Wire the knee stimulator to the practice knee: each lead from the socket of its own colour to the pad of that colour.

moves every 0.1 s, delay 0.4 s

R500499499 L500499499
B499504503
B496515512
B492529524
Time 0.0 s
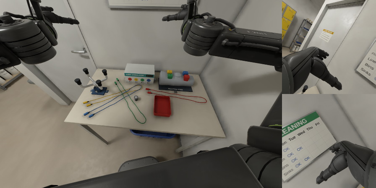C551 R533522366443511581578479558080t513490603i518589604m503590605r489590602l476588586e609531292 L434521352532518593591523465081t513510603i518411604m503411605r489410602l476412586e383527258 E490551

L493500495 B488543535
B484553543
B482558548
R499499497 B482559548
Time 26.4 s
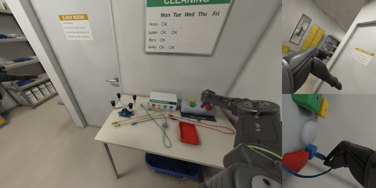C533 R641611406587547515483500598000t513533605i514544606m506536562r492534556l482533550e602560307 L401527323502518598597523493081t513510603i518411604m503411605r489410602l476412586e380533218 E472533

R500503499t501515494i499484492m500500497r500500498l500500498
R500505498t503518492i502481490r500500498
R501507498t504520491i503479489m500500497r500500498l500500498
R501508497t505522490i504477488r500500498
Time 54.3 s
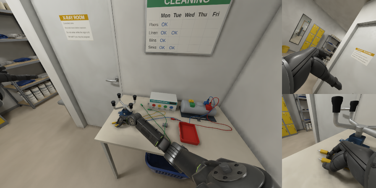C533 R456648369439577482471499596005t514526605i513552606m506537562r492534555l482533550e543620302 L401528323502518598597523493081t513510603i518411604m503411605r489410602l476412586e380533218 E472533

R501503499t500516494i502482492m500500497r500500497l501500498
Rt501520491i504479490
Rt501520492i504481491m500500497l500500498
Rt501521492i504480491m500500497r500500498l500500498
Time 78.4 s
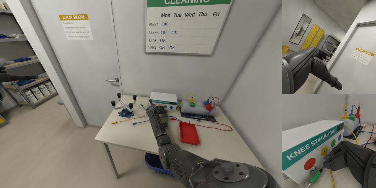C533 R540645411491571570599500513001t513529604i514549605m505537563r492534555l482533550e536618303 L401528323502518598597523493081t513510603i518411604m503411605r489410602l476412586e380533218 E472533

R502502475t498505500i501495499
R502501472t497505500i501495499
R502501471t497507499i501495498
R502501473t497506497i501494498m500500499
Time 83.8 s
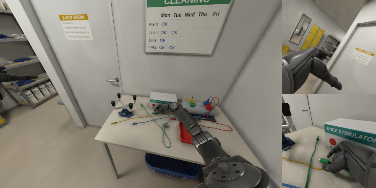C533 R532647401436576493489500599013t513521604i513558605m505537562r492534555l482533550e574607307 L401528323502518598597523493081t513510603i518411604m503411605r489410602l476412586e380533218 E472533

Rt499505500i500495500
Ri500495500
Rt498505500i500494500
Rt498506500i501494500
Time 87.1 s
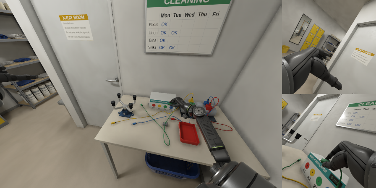C533 R562610392454563562467423554002t514526606i514546606m505538553r492536547l482535542e589616281 L401528323502518598597523493081t513510603i518411604m503411605r489410602l476412586e380533218 E472533

R563489508500502452500
R559489510495502453500
R547497513492502456500
R536507515490502461500
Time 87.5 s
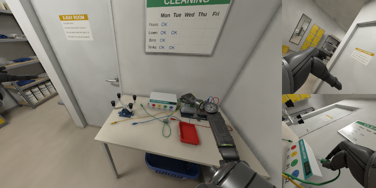C533 R583606394485563576435436540002t514526606i514546606m505538553r492536547l482535542e596609282 L401528323502518598597523493081t513510603i518411604m503411605r489410602l476412586e380533218 E472533

R523518514491502470500
R514524510493502480500
R507520505496501489500e502490506
hold
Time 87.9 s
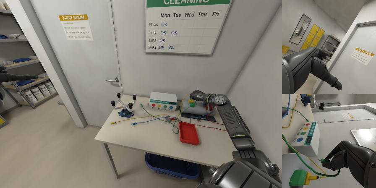C533 R601604398518565573413475544002t514526606i514546606m505538553r492536547l482535542e605595287 L401528323502518598597523493081t513510603i518411604m503411605r489410602l476412586e380533218 E472533

hold
R499500498500500499500
hold
R499499499
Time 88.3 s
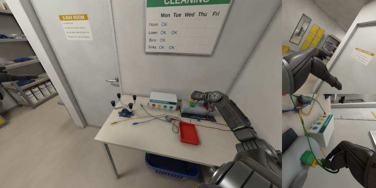C533 R607610401534565568411498546002t514527606i514546606m505538553r492536547l482535542e606590289 L401528323502518598597523493081t513510603i518411604m503411605r489410602l476412586e380533218 E472533

hold
hold
R499502498499500501500
R499504497498500503500
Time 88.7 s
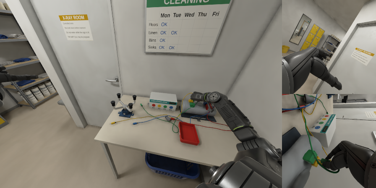C533 R607611401535564568411499546002t514527606i514546606m505538553r492536547l482535542e606590289 L401528323502518598597523493081t513510603i518411604m503411605r489410602l476412586e380533218 E472533

R499507497
R500508498498500502500
R500508498
R500507499
R500506498
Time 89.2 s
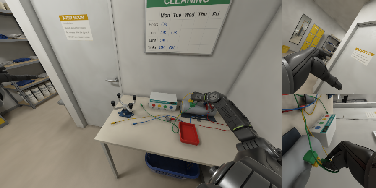C533 R606612401534566567411499546002t514527606i514546606m505538553r492536547l482535542e606590290 L401528323502518598597523493081t513510603i518411604m503411605r489410602l476412586e380533218 E472533

R500505499
R501505499
R501505499
R501504499
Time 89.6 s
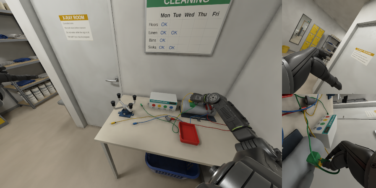C533 R607615401533567566411498546002t514527606i514546606m505538553r492536547l482535542e605591290 L401528323502518598597523493081t513510603i518411604m503411605r489410602l476412586e380533218 E472533

hold
hold
hold
R501501499t501513496i502488496
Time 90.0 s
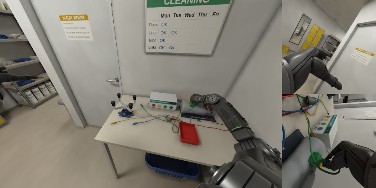C533 R607616401533567567411498546002t513527606i513546606m505538553r492536547l482535542e605592290 L401528323502518598597523493081t513510603i518411604m503411605r489410602l476412586e380533218 E472533

R501500499t501500500i500499500
Rt500499500i500501500
R501499500501500499500t500498500
R501494501506500496500t500498500i500502500
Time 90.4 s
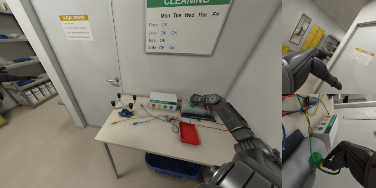C533 R607616401533567567411498546003t513527605i513547606m505538553r492536547l482535542e605592290 L401528324502518598597523493081t513510603i518411604m503411605r489410602l476412586e380533218 E472533

R503490501512499493500t500498500i499503500
R504486501517499491500t500495499i499511498m500499503r500500501l500500501
R504485501518499490500t500497499i499511497m500499506r500498505l500499504
R503488500514500492500t500500499i500507497m500498504r500499504l500499503
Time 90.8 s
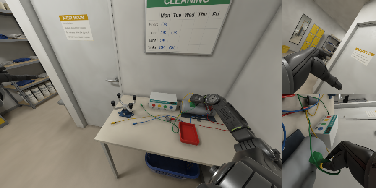C533 R607616401534566567411499546006t513524606i513547606m505538553r492536547l482535542e605592290 L401528323502518598597523493081t513510603i518411604m503411605r489410602l476412586e380533218 E472533

Rt499503499i500502500m500500505l501499505
Rt499504500i500499502m500500504r500500502
Rt499504500i500501501r500499504l501499504
Rt500505500i500496500
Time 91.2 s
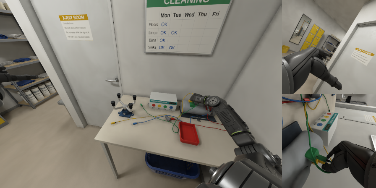C533 R608612402538550577411499545013t513521605i513556604m505536558r492534551l481534545e604596286 L401528323502518598597523493081t513510603i518411604m503411605r489410602l476412586e380533218 E472533

Rt500505500i500494500l500500501
Rt500505500i500495500
R499499499t500504500i501494500
Rt500504500i501494500
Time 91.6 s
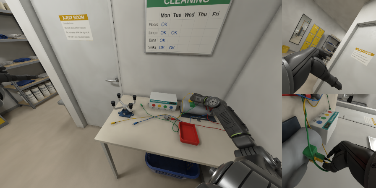C533 R608611403540547579411500545007t513526605i513556605m505536562r492534555l482533550e604596286 L401528323502518598597523493081t513510603i518411604m503411605r489410602l476412586e380533218 E472533

Rt500504500i501494500
Rt500505500i501494500
hold
Rt500508497i501491497
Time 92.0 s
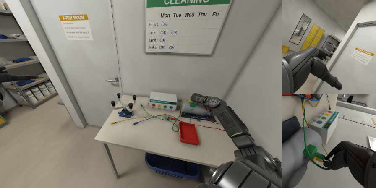C533 R608611403540547579411500545000t513531605i514548606m505536562r492534555l482533550e604596286 L401528323502518598597523493081t513510603i518411604m503411605r489410602l476412586e380533218 E472533

Rt501516494i502483493m500500498r500500498l500500498
R500500499m500500497l501500498
Rt501515494i502484493r500500497l501500498
R500502498m500500497l501500498
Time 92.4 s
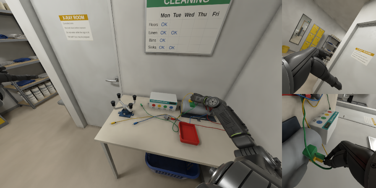C533 R608611403540547579411500545000t513534605i514544606m505536562r492534555l482533550e604596286 L401528323502518598597523493081t513510603i518411604m503411605r489410602l476412586e380533218 E472533

R500503498t501517492i501482491r500500498
R500505499m500500497r500500498l500500498
R501507499t503519491i504479490r500500498l500500498
R501509500t504521490i504478488m500500497r500500498
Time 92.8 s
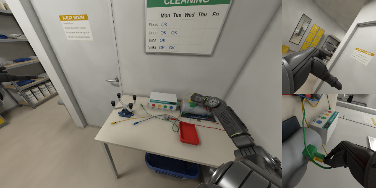C533 R608611403540547579411500545000t512536604i515543605m505536559r492534552l483533548e604597286 L401528323502518598597523493081t513510603i518411604m503411605r489410602l476412586e380533218 E472533

R501510500t506522489i505475487r500500498l500500498
R502510500t507522489m500501498r500501498l500501498
R502511499
R502512499m500501499
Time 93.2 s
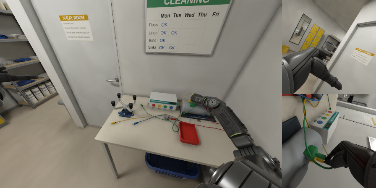C533 R609612403540547579411500545000t509538603i514542605m505536555r492534550l482533545e604597286 L401528324502518598597523493081t513510603i518411604m503411605r489410602l476412586e380533218 E472533

R502512499r499501499l500501499
hold
hold
hold
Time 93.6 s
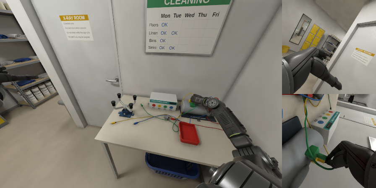C533 R609614404540546579411499545000t507539602i514541605m505537553r492534548l482534543e604598287 L401528324502518598597523493081t513510603i518411604m503411605r489410602l476412586e380533219 E472533

hold
R502505498
R501502498i505477487r500501500
R501500498t508512495i503485492m500500502r500500501l500500501
R501499498t507495501i500503499m500499506r500499505l501499504
R500499497t506482503i498516501m500500507r500497505l501498505
R499498496t506480503i498518501r500499506l500499505
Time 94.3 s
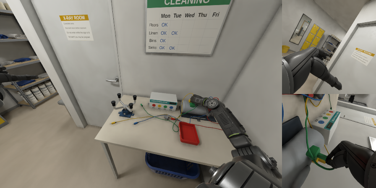C533 R609614404540547579411499545000t506539602i514541605m505538553r491535547l482535543e604598287 L401528324502518598597523493081t513510603i518411604m503411605r489410602l476412586e380533219 E472533

R494493489499502504500m500500504
R489489481498506509500t501493500r500501503
R483485474496512517500t500496500i500501500l500500501
R479484471495517525500
